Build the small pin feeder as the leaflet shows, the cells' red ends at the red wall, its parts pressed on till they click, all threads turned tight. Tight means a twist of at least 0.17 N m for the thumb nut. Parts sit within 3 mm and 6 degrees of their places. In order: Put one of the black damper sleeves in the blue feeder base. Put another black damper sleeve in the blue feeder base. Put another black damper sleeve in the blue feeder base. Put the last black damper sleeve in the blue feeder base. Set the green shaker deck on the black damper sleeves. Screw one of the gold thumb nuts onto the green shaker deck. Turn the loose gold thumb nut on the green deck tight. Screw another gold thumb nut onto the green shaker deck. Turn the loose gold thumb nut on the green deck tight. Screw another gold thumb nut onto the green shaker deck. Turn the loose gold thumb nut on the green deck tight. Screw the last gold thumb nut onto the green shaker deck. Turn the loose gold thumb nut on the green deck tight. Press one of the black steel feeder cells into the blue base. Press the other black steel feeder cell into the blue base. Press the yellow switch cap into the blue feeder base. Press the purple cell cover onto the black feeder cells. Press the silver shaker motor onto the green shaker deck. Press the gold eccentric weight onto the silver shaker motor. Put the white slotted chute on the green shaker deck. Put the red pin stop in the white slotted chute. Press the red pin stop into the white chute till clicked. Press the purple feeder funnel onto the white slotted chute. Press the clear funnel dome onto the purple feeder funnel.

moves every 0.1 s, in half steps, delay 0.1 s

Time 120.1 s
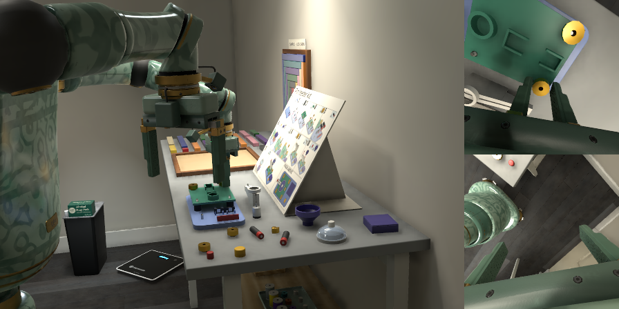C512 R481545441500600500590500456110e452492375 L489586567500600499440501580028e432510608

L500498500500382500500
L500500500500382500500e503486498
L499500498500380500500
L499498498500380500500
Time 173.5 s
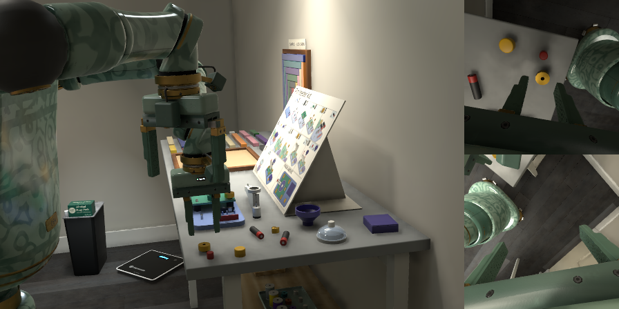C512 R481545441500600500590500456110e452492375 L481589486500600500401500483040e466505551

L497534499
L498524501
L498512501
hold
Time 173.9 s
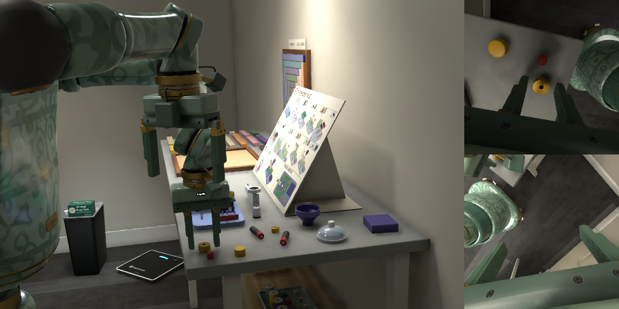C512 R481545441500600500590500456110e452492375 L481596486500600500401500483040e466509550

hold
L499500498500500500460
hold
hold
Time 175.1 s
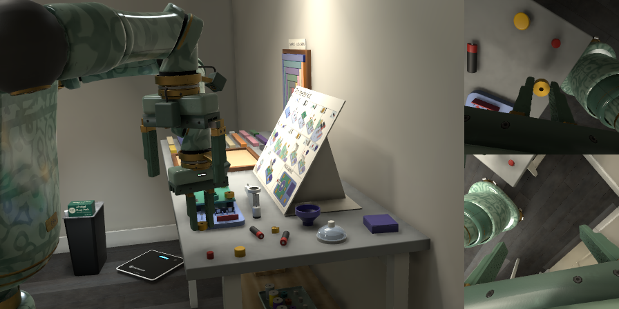C512 R481545441500600500590500456110e452492375 L480585496501600500418501443024e465498560

L486480581500398500500e475448560
L484480580501396502500
L484480580501396502500
L485480579500396500500e464474567
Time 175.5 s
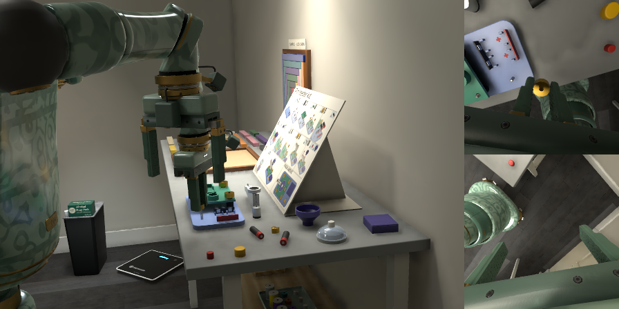C512 R481545441500600500590500456110e452492375 L477581514500600500483501402024e459488573

L486480581500396500500e456490578
L486482581498398501500e452502579
L487490574500404500500e454514570
L487500567501410502500e458518558
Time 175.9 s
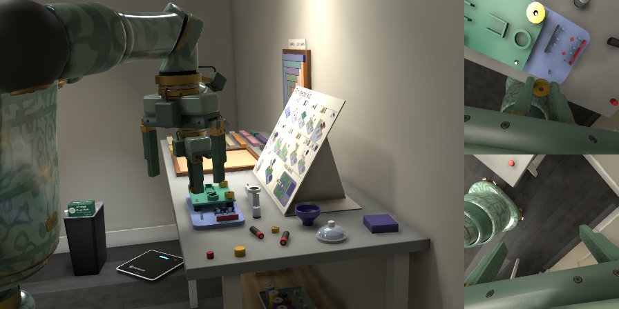C512 R481545441500600500590500456110e452492375 L474577531500600500556500417024e449488590

L491508547501432502500e473510536
L494512529500456500500e486506516
L497510514502478499500e494498506
Le500500500
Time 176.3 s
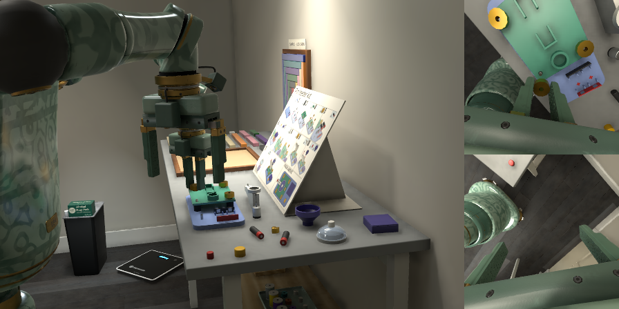C512 R482545441500600500590500456110e452492375 L473580538500600500582501443024e445490595

hold
hold
hold
hold
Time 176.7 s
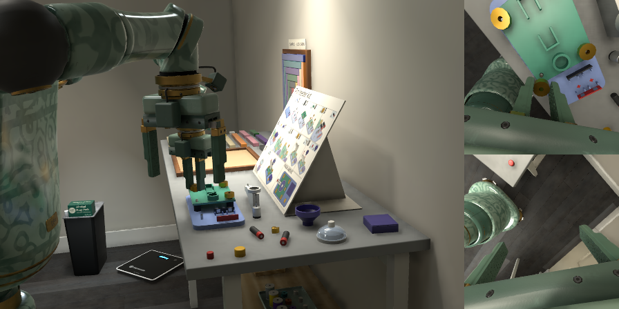C512 R482545441500600500590500456110e452492375 L473580538500600501582501443024e445490595

L499504503500488500500
L500512504500476500500
L500520504500472500500
L500522504500474500500
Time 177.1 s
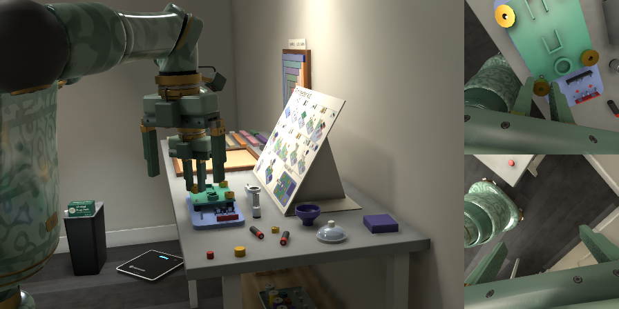C512 R481545441500600500590500456110e452492375 L473582539500600501589501455024e445491595

L499520503499484498500
L500516500499498498500
L500508500500512500500
L500502500500530500500e497516507
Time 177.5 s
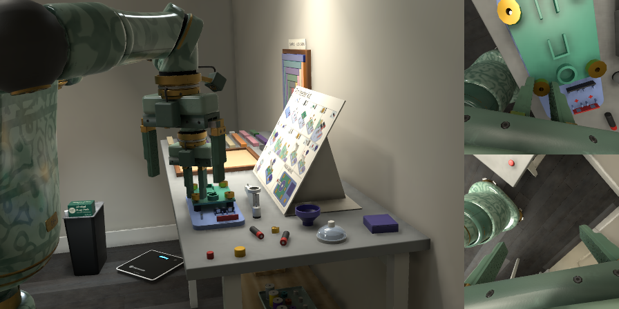C512 R481545441500600500590500456110e452492375 L473585539500600501591500458024e446493595

L500502500500566500500
L498502501500600500500
L498502501500616500500
L498502501503620501500
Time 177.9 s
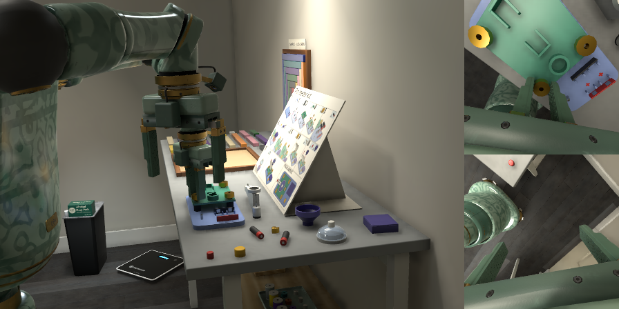C512 R481545441500600500590500456110e452492375 L474585539500600500547500411024e445497597

L498502501503620501500
L497502502503620501500
L497502502503620501500
L497502502503620501500
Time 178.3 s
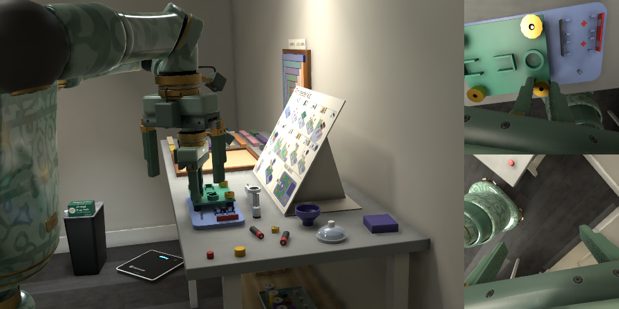C512 R482545441500600500590500456110e452492375 L474586538500600499460500408024e444500598

L496502505503620501500
L496502505503620501500
L496502505503622498500
L497502507503622498500
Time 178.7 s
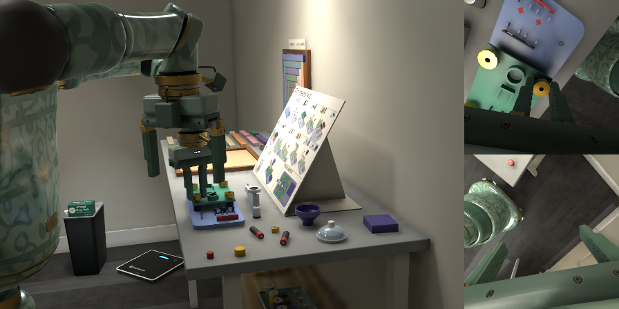C512 R481545441500600500590500456110e452492375 L473586538500600499403500474024e443504599

L497502507503620498500
L498502508502620499500
L498502508502620499500
L498502508503620498500e497506502
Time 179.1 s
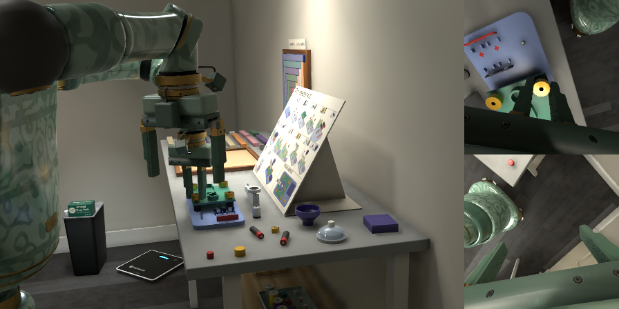C512 R481545441500600500590500456110e452492375 L473586538500600499420501560024e441507600

L500502507502620499500
L500502507502620499500
L500502507502620499500
L500502507502620499500
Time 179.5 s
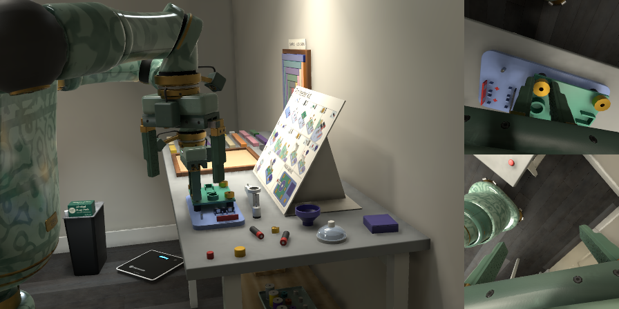C512 R481545441500600500590500456110e452492375 L473586538500600499497501600024e441509601

L501502506502620499500
L501502506502620499500
L501502506502620499500e498506501
L501502506502612499500
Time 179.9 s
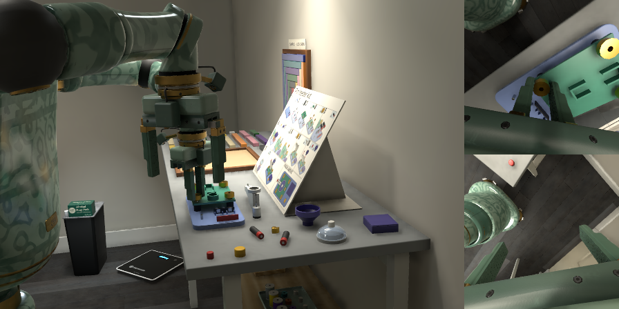C512 R481545441500600500590500456110e452492375 L473586539499600499576501565024e440511601

L500502504502572499500
hold
hold
hold
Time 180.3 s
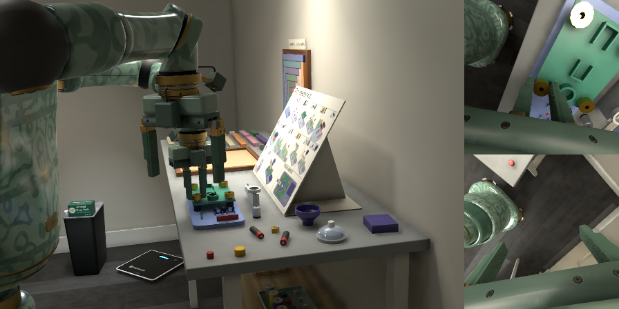C512 R481545441500600500590500456110e452492375 L473586539499600499592501539024e440512601

L500502504502488499510
L500502504502472499505
L501502502502438499500
L501500502502406499500
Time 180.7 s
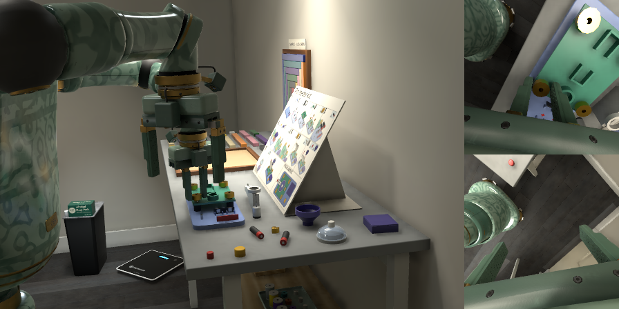C512 R481545441500600500590500456110e452492375 L473586539499600499580501560029e440512601

L500498500502392499500
L499498498499390498500
L502498499499390498500e503484498
L500498500500390500500
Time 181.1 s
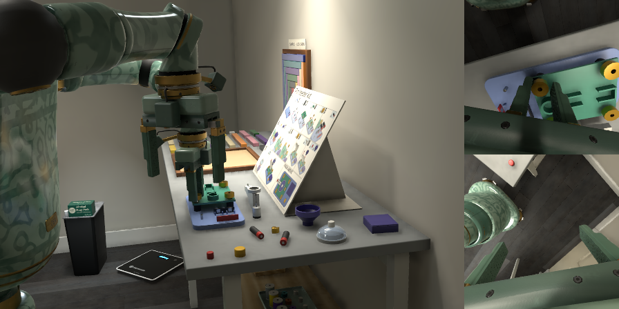C512 R481545441500600500590500456110e452492375 L473586539500600499510501599029e441509601

L500498500500390500500
L500498500500390500500
L500498500500390500500
L499498498500390500500
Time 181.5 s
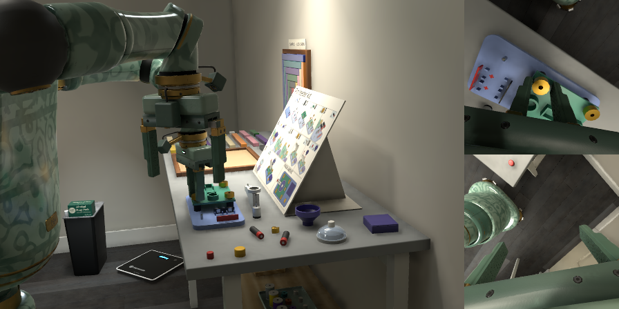C512 R481545441500600500590500456110e452492375 L474586539500600499433500574029e441507600

L497498499500390500500
L500498500499390498500e506484494
L500500500499390498500
L499498498500390500500
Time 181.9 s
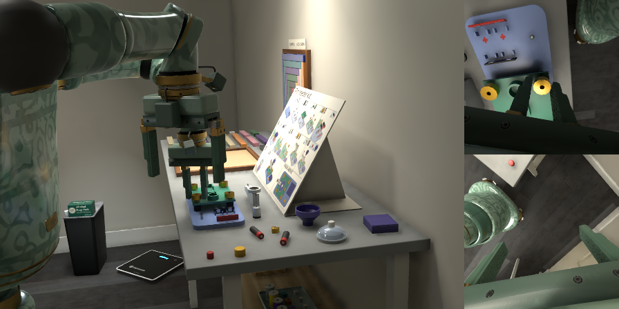C512 R481545441500600500590500456110e452492375 L473586539501600499400501501028e442504599

L498498501500390500500
L498498501500390500500
L499498498500392500500
L499500498498390501500
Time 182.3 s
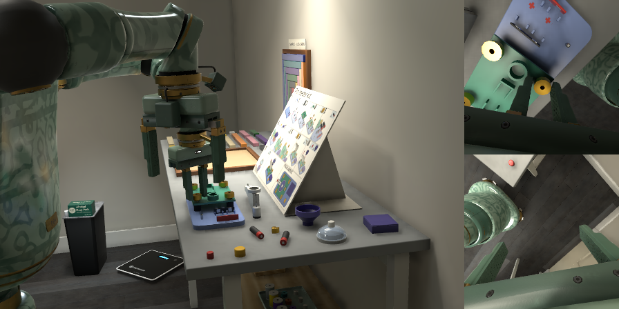C512 R481545441500600500590500456110e452492375 L473586539500600501432501427029e443502598

L500498500499390498500
L500498500499390498500e504484495
L499498498500390500500
L499498498500390500500
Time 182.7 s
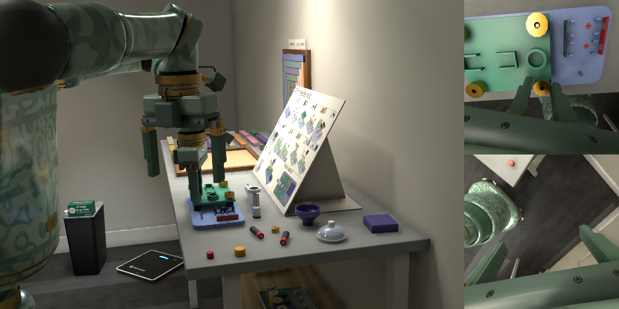C512 R481545441500600500590500456110e452492375 L474585539500600501509501400029e444499597

L499500498499390498500
L498500501499398498500
L497498499498438501500
L499498498498478501500
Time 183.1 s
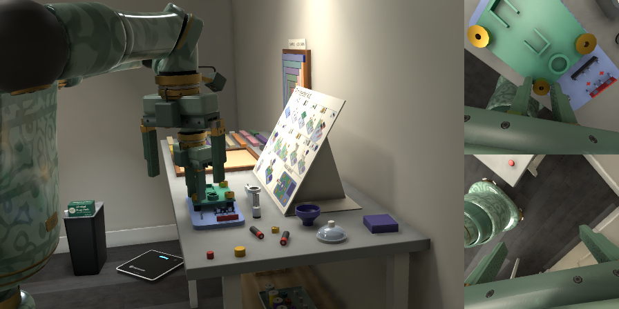C512 R481545441500600500590500456110e452492375 L473586539500600500570501428029e445497596

hold
hold
L498498501502514499472
L498500501502532499500
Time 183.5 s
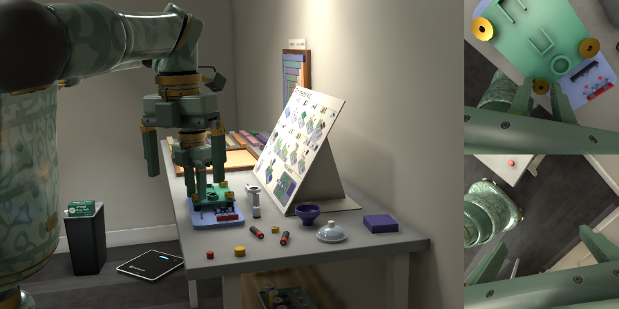C512 R481545441500600500590500456110e452492375 L473585539500600501568501427027e445497596

L500500500500562500500
L500502500500592500500e498506504
L500502500500608500500
L500502500501610502500
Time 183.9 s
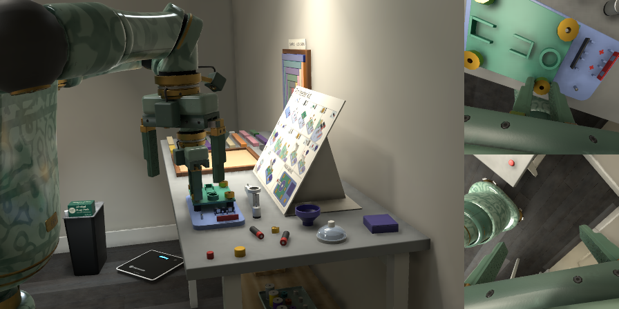C512 R481545441500600500590500456110e452492375 L473585539500600500513500401023e444499597

L500502500501610502500
L500504500502610499500
L500504500502610499500
L500504500503610501500
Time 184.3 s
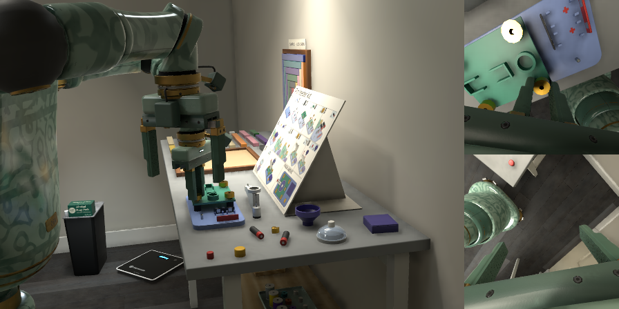C512 R481545441500600500590500456110e452492375 L473585539501600500436500424023e443502599

L500504500503610501500
L500504500500610500500
L500504500500612500500e498508501
L500504500500610500500
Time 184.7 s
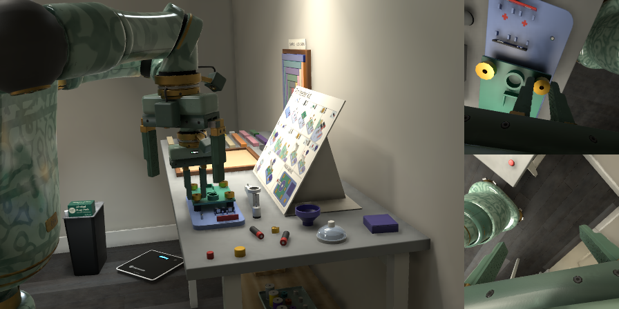C512 R481545441500600500590500456110e452492375 L473585538500600500400500497023e443504599

L500504500500610500500
L500504500500610500500
L500504500502610499500
L498504501502610499500
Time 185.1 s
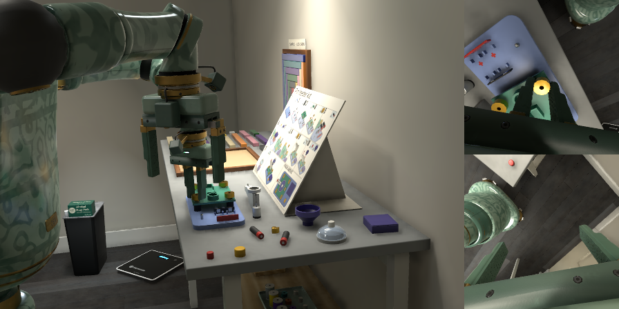C512 R481545441500600500590500456110e452492375 L473585538500600499430501572023e442507600

L498504501501610502500
L498504501501610502500
L498504501500610500500
L498504501500610500500e498506501
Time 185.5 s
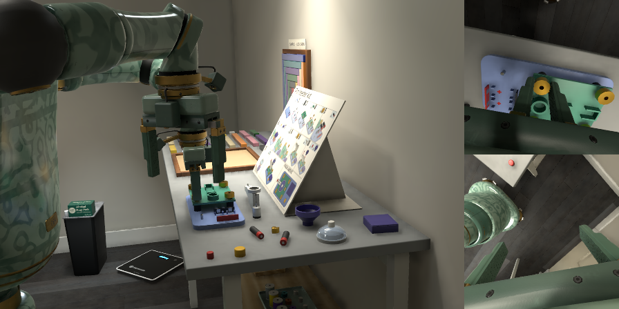C512 R481545441500600500590500456110e452492375 L473585538500600499506501600023e441510601

L498504501501610502500
L498504501501610502500
L498504501500610500500
L498504501500604500500
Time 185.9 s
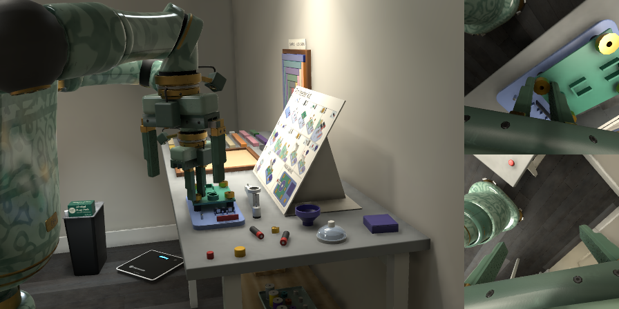C512 R481545441500600500590500456110e452492375 L473586538499600499578501563023e441511601

L498504501502564499500
L498504501502522499500
L498504501500504500500
hold
